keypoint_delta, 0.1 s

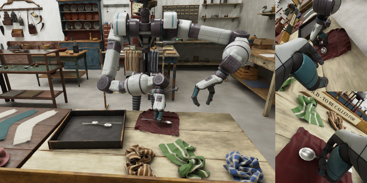R 126 582 985, -1 100 -1, -31 -2 -95, 0, tips 24 51 133, 27 74 135, 9 56 78. L 370 448 972, 0 100 -1, 100 0 3, 41, tips 21 -27 153, 29 -89 155, 6 -88 155. Base. Camera 1402, -1 36 93, 100 2 0

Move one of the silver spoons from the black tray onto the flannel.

R500507500500500500500500500t501503498i500498499m500500500 L500500500504500500495500500t500500500i500500500m500500500 B500500500
